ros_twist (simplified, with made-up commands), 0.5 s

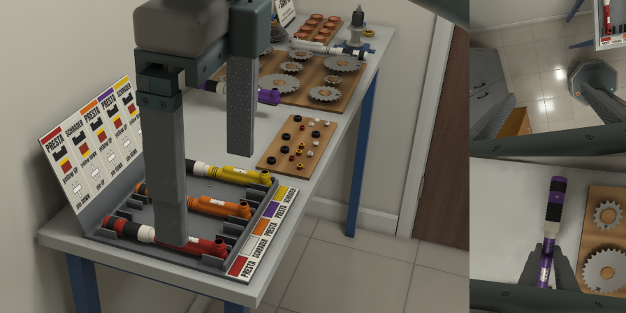R 667 -341 911, 0 0 -100, -5 -100 0, 22. L 360 499 1253, 0 0 -100, 0 -100 0, 128. Base. Camera 179 886 1542, 32 -79 -53, -92 -38 1

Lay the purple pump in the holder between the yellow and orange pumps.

right_twist: {linear: {x: -0.049, y: 0.212, z: 0.023}, angular: {x: 0.00, y: 0.00, z: 0.02}}
right_gripper: {position: 0.000}
left_twist: {linear: {x: 0.000, y: 0.000, z: 0.000}, angular: {x: 0.00, y: 0.00, z: 0.00}}
left_gripper: {position: 0.128}
cmd_vel: {linear: {x: 0.000, y: 0.000}, angular: {z: 0.000}}
